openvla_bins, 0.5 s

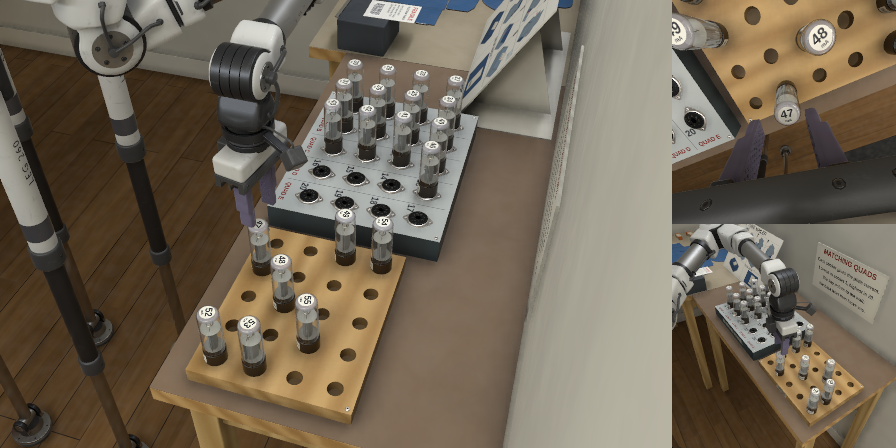R -111 -25 1059, 2 72 69, -49 61 -62, 42. Base. Camera 861, -1 -72 -69

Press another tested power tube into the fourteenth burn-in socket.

127 133 132 128 128 128 98 128 128 128
